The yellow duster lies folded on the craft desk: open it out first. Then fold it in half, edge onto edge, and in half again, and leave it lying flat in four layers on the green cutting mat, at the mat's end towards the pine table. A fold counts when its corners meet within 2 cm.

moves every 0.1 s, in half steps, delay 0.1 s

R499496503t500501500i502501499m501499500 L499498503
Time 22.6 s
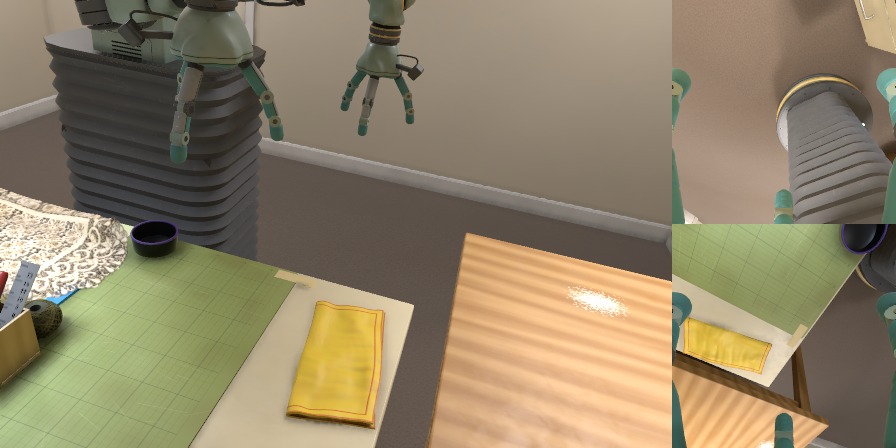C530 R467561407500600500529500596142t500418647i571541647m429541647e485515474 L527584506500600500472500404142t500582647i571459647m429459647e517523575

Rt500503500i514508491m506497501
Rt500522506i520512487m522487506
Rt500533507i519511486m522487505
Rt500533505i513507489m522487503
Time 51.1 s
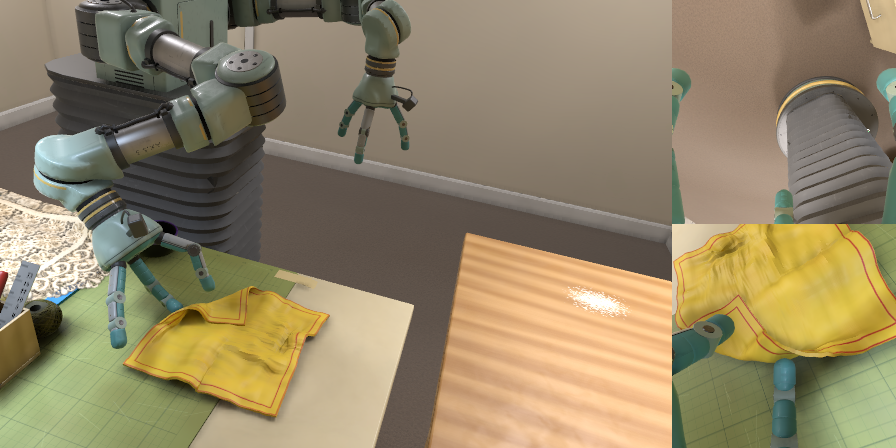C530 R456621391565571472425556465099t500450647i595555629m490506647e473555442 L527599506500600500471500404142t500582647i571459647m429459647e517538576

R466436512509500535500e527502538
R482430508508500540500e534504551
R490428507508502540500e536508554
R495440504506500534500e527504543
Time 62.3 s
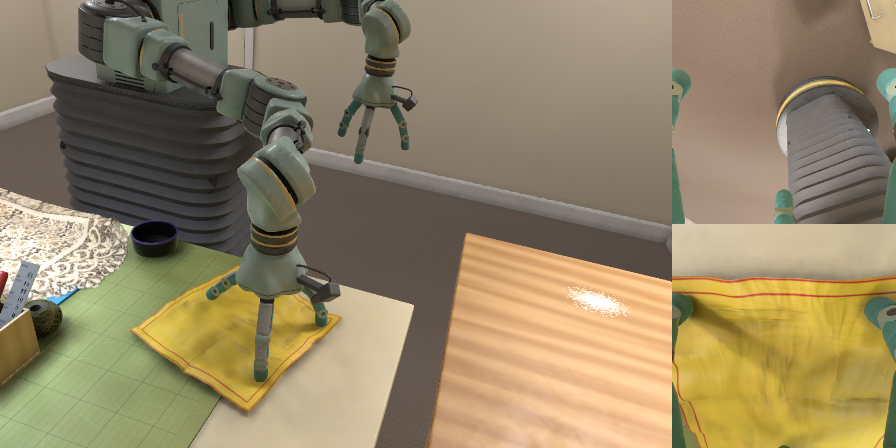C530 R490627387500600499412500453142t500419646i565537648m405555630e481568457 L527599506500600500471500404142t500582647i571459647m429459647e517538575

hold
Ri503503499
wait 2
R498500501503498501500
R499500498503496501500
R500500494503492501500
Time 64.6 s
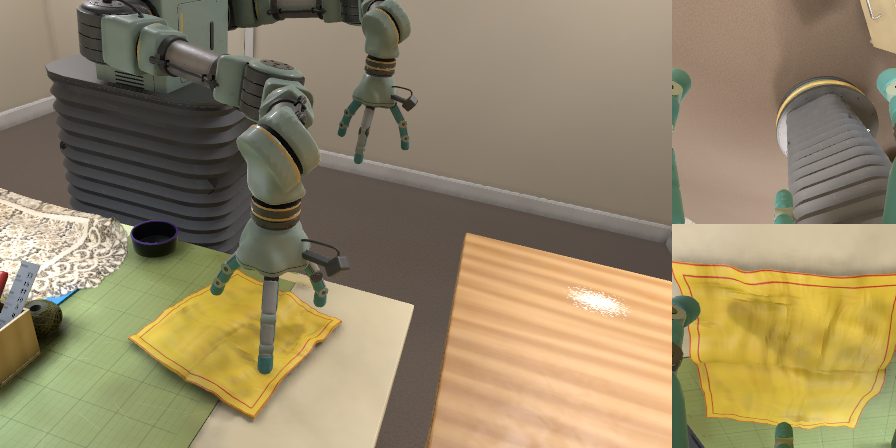C530 R491615384500600500416500446142t500430650i590552634m424544644e480560453 L527598506500600500471500404142t500582647i571459647m429459647e517538576

Rt500519502m522487507
Rt500510500m522487505
Rt500507499m523487502
Rt500507499m521488500
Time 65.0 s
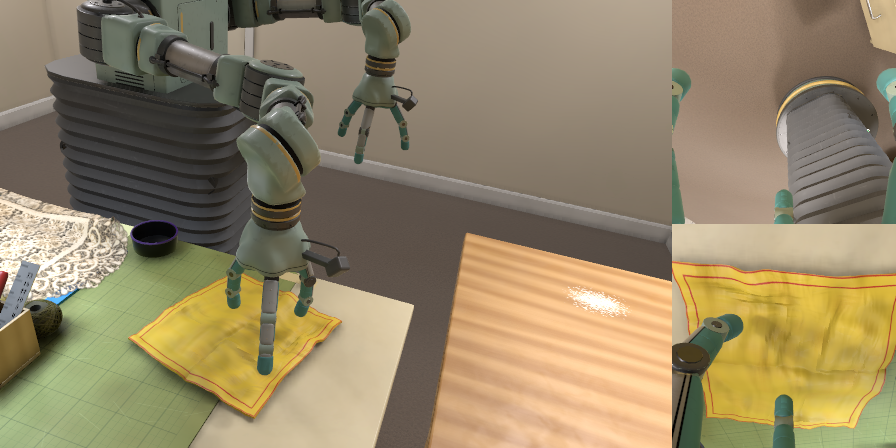C530 R491615384500600500416500446121t500457654i594555629m454526653e480560453 L527599506500600500471500404142t500582647i571459647m429459647e517538576

Rt500508498m516491498
Rt500508497m512493497
Rt500508497m509495497
Rt500509496m508496496
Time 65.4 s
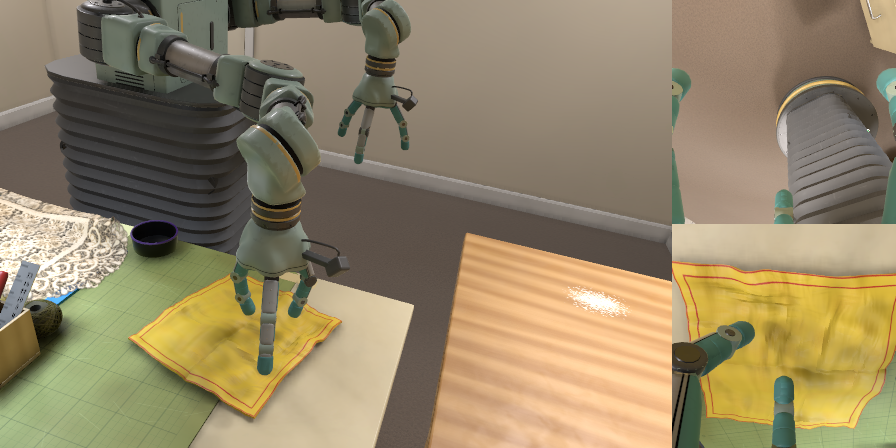C530 R491615384500600500416500446102t500466651i594555629m471517651e480560453 L527599506500600500471500404142t500582647i571459647m429459647e517538576

R498496501500502500500t500508496m506496496
R499496498500508500500
R502498495500518500500
R505498491500528500500
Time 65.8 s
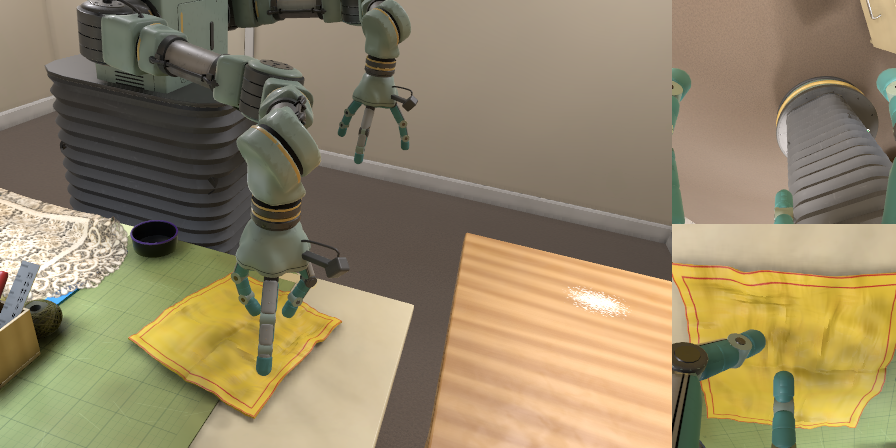C530 R491615383500600500415500448090t500475647i594555629m478512647e479560453 L527599506500600500471500404142t500582647i571459647m429459647e517538576

R507500486500536500500
R508498483498542501500
R509500481498544501500
R510500483498546501500
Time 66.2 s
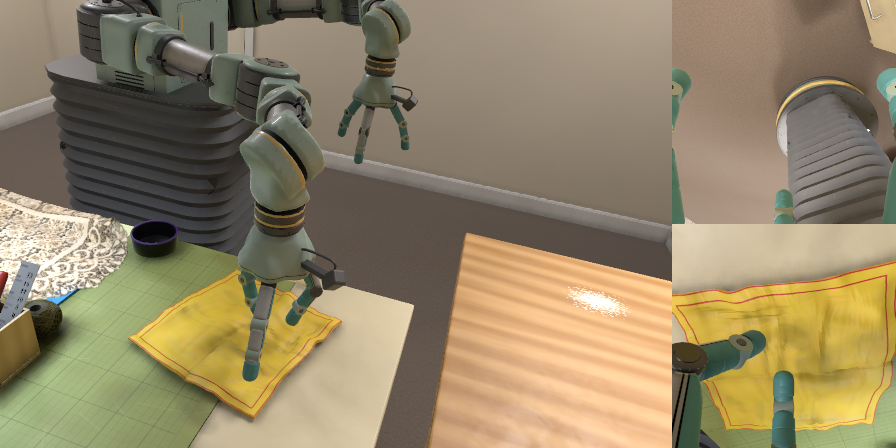C530 R492616381500600500406500465090t500475647i594555629m478512647e478559450 L527599506500600500471500404142t500582647i571459647m429459647e517538576

R510500483499546498500
R508500483499544498500
R507498486499536498500
R504498490500528500500
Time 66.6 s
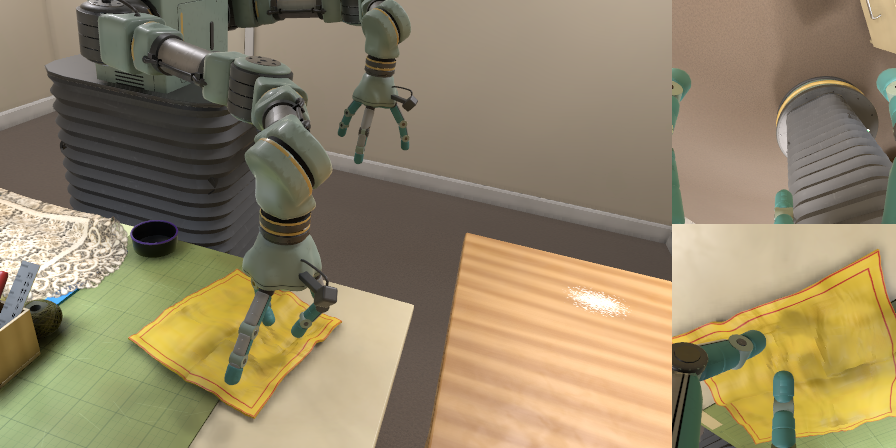C530 R494616377500600500401500490090t500475647i594555629m478512647e476557446 L527599506500600500471500404142t500582647i571459647m429459647e517538576

R502496495500518500500
hold
hold
R499496503
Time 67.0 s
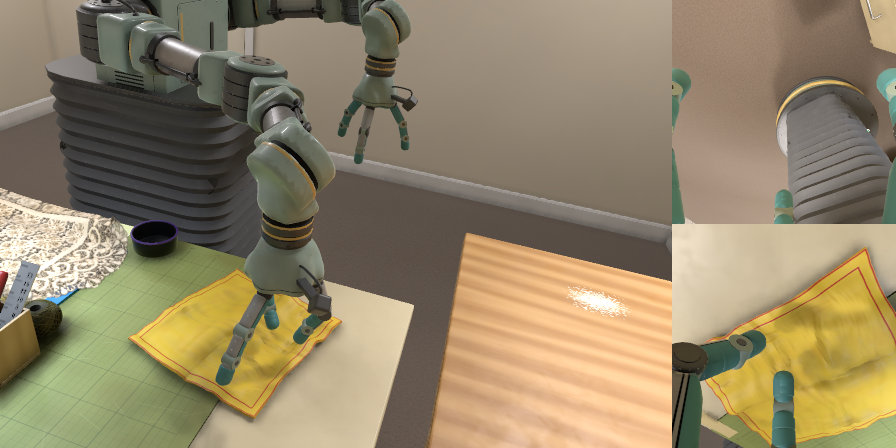C530 R495616376500600500400500500090t500475647i594555629m478512647e474557444 L527599506500600500471500404142t500582647i571459647m429459647e517538576

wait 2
R497510503
R497524503
R497540503
R497546503
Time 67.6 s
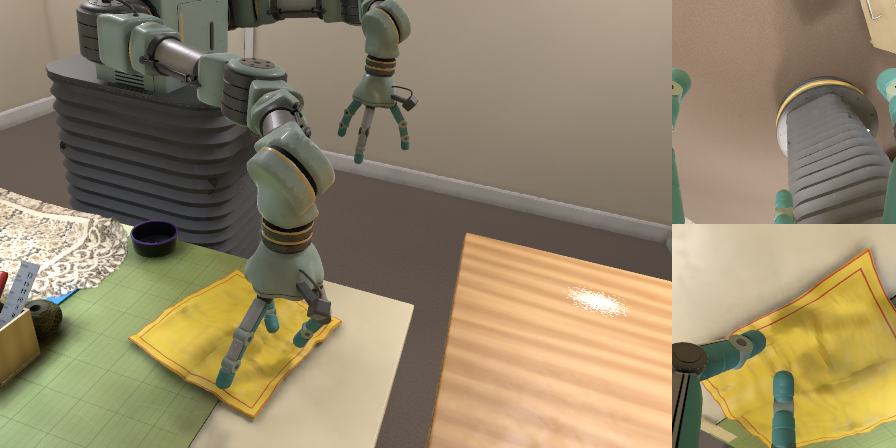C530 R495619376500600500400500500090t500475647i594555629m478512647e474558444 L527598506500600500471500404142t500582647i571459647m429459647e517538576

R497546503
R497540503
R497526503
hold
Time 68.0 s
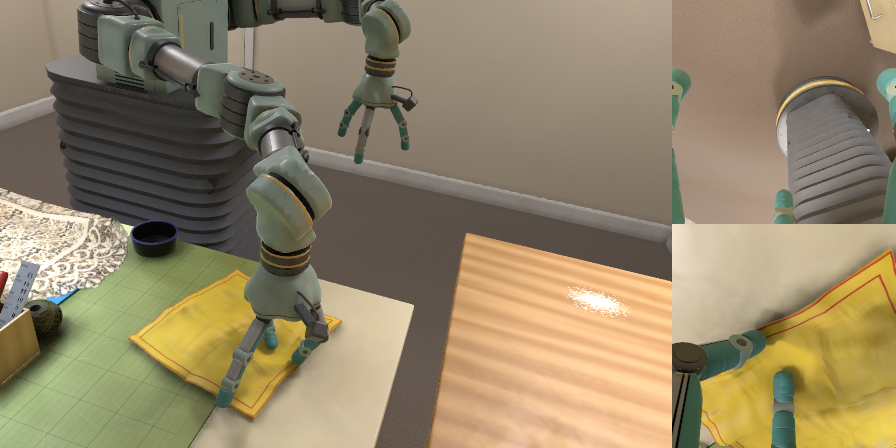C530 R495626376500600500400500500090t500476646i594555629m479512646e473563443 L527599506500600500471500404142t500582647i571459647m429459647e517538576

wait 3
R497508503
hold
R497506503
hold
hold
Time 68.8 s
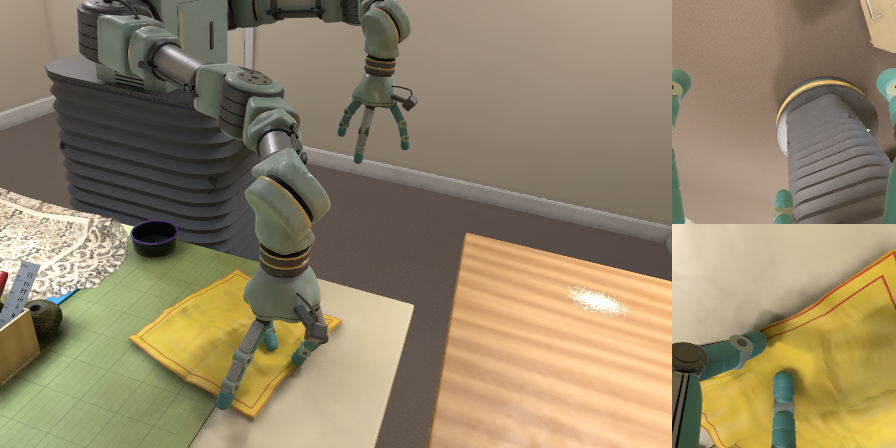C530 R495626376501600500400501500089t500476646i594555629m479512646e473563443 L527598506500600500471500404142t500582647i571459647m429459647e517538575

Rt500517499m511494500
Rt500519497m514492497
Rt500520495m514492496
Rt500513495m515491493
Rm512492494
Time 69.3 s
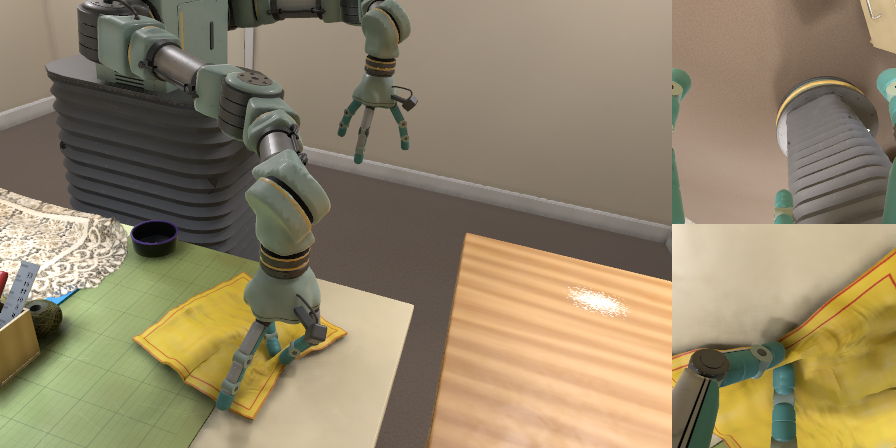C530 R495627376500600500400500500069t500494644i594555629m490507644e473563443 L527599506500600500471500404142t500582647i571459647m429459647e517538575

hold
hold
Rt500508496
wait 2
R493488505497500499500
R491478508497500497500
R489468509495500493500
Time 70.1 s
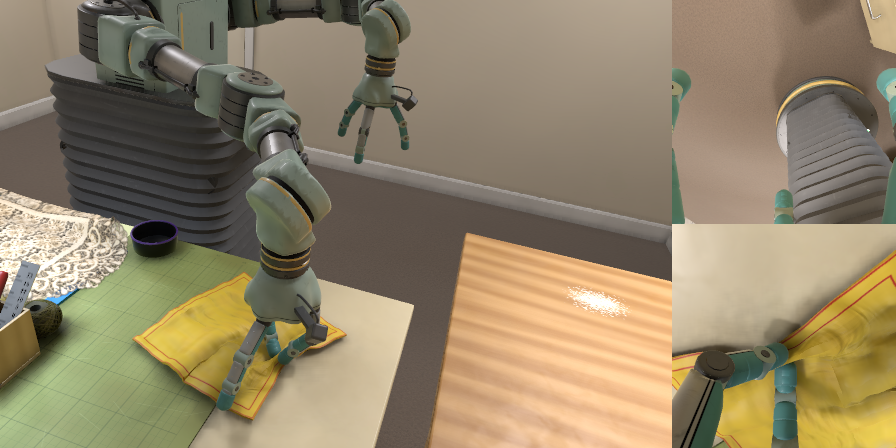C530 R495627376500600500400500500068t500495644i594555629m491507644e473563443 L527598506500600500471500404142t500582647i571459647m429459647e517538575

R489464509495500493500
R492470508
hold
hold
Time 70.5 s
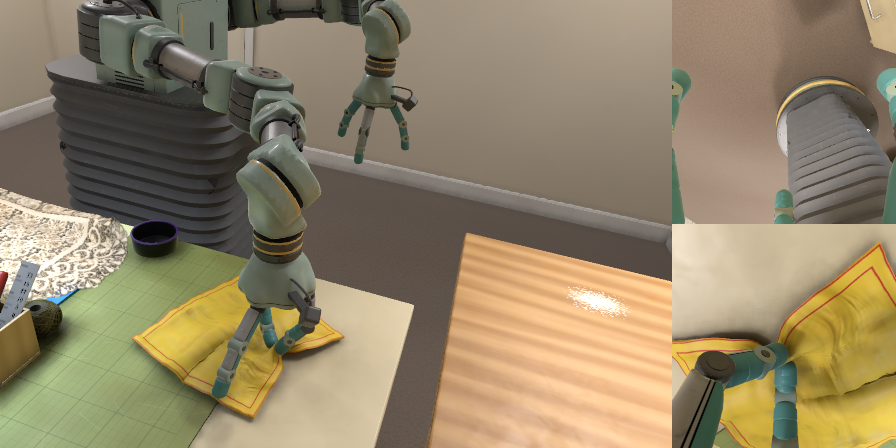C530 R493622377504600497400504500068t500495644i594555629m491507645e476561448 L527598506500600500471500404142t500582647i571459647m429459647e517538576

hold
R495496504498500496500
R494494507493500490500
R489492511490500482500
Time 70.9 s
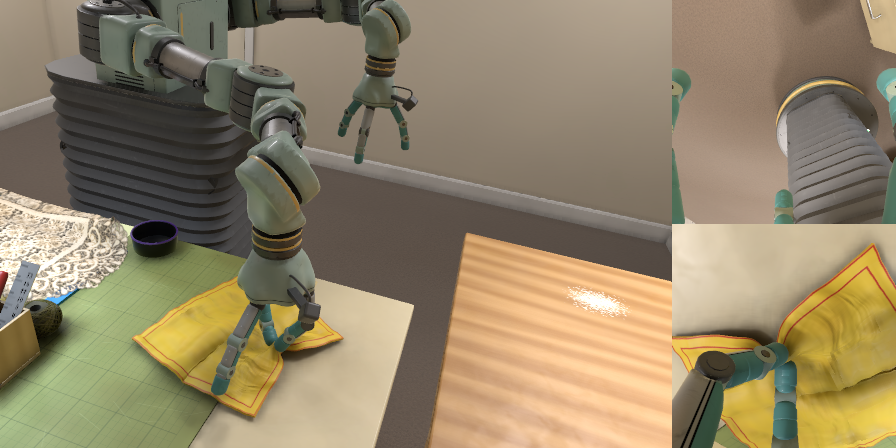C530 R493622377504600497400504500068t500495644i594555629m491507645e476561448 L527599506500600500471500404142t500582647i571459647m429459647e517538576

R488492512485500476500
R482490514482500468500
R480492515481500465500
R478490516479500461500
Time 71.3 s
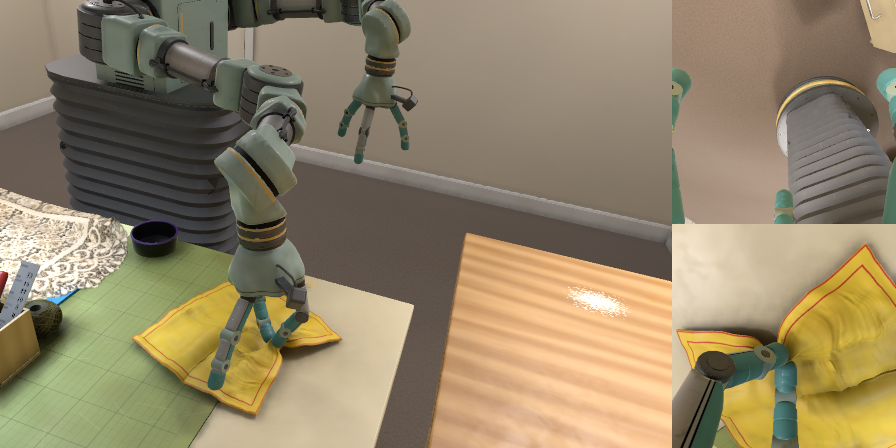C530 R492621378516598491401516499068t500495644i594555629m491507645e480562454 L527598506500600500471500404142t500582647i571459647m429459647e517538576

R477492516479500461500
R475492517477500462500
R474494520477500462500
R472496521477500462500
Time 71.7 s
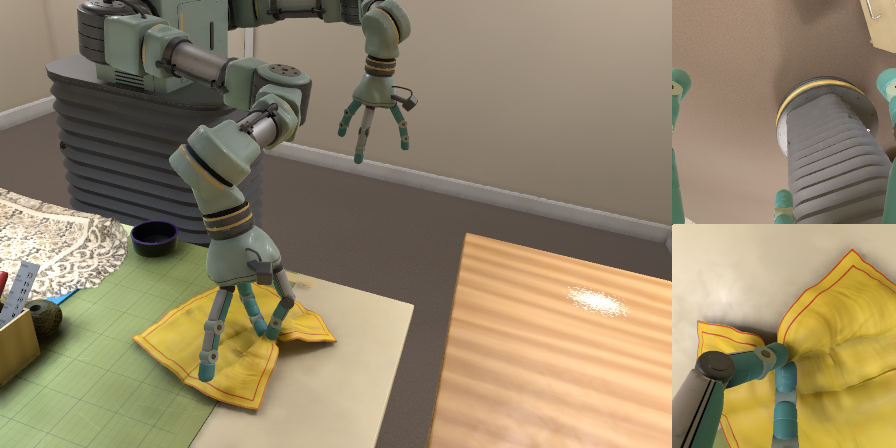C530 R489620380537591479407537496068t500495644i594555629m491507645e483563461 L527598506500600500471500404142t500582647i571459647m429459647e517538575

R470496521477500462500
R467498520477500462500
R468498522477500462500e499502498
R464500522479500461500e493502483
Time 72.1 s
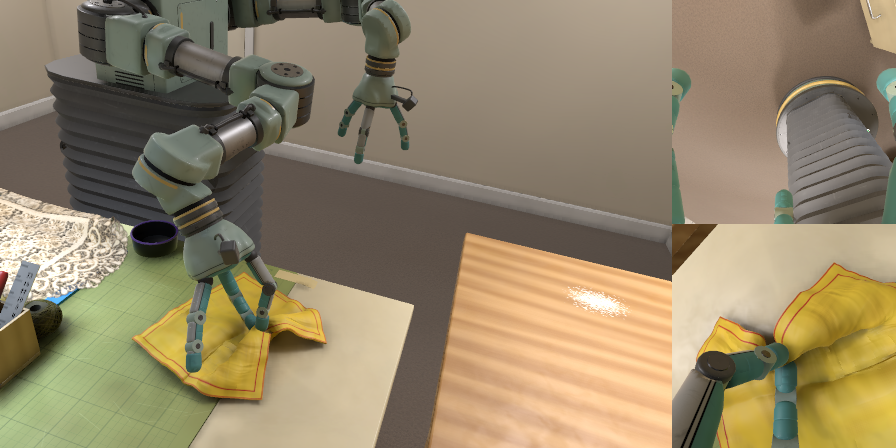C530 R486619383555578468417555490068t500495644i594555629m491507645e484563463 L527598506500600500471500404142t500582647i571459647m429459647e517538575

R463500525479500461500
R462500523480502463500
R466498521480502467500
R473498518485500474500
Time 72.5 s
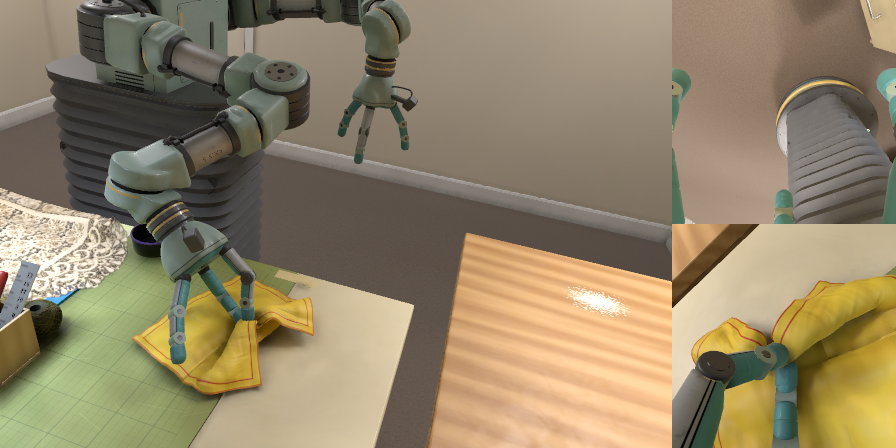C530 R480620386569560460430570483068t500495644i594555629m491507645e483562460 L527599506500600500471500404142t500582647i571459647m429459647e517538575

R479498513489500483500
R489498509493500490500
R493496505498500494500
hold
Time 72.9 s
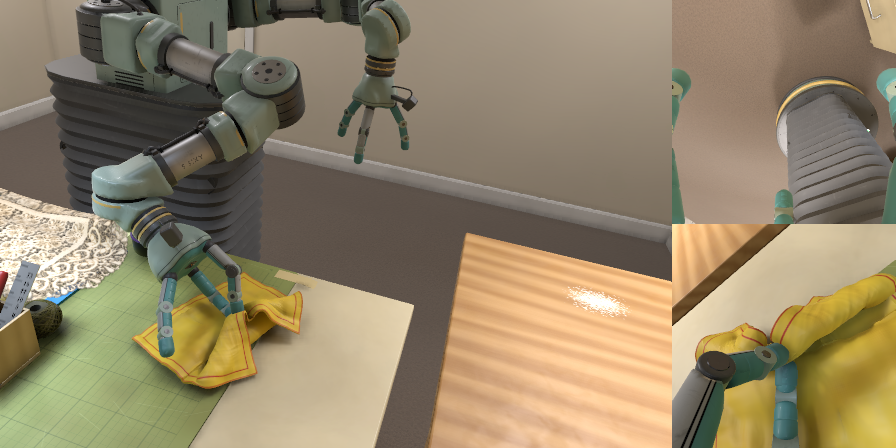C530 R477619388576548456439576478068t500496644i594555629m491507645e480560455 L527598506500600500471500404142t500582647i571459647m429459647e517538575

hold
hold
hold
hold
